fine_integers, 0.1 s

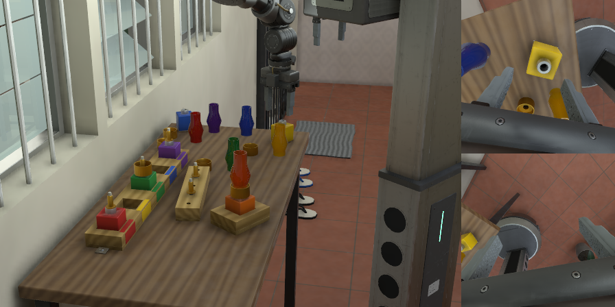R 515 -368 1057, 0 0 -100, 0 -100 0, 110. L 427 -53 905, 0 0 -100, -99 -13 0, 68. Base. Camera -908 1288 1511, 70 -61 -37, -65 -76 -1
51521,-36758,105701,-31410,5,12,11000,42687,-5270,90532,-23647,20660,59,6842,0,0,0

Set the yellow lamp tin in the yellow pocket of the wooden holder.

51525,-36707,105717,-31413,3,8,11000,42015,-6197,89138,-23243,21067,-76,6842,2,0,-1
